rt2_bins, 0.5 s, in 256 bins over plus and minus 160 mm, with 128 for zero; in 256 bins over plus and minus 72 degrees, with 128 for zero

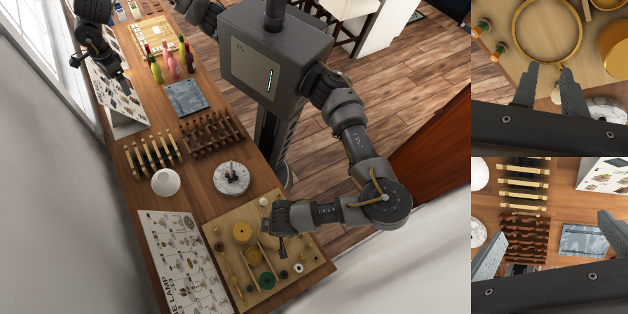R 483 -344 418, 0 0 -100, 0 -100 0, 110. L 416 388 142, -16 -7 -98, 58 -81 -3, 26. Base. Camera 678 430 1079, -36 -33 -87, -69 72 0

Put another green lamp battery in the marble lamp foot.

0 128 128 128 128 128 128 0 88 208 112 118 139 96 194 128 128 128
